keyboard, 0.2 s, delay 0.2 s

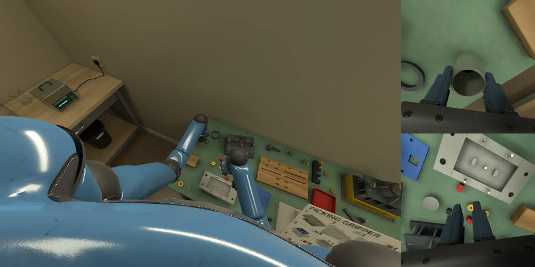R 142 740 223, 0 100 4, -98 0 -18, 18. L 0 835 466, 0 100 0, -97 0 -24, 50. Base. Camera 902, 0 85 53, 100 0 0

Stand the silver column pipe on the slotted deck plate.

L> d1 r29 x10
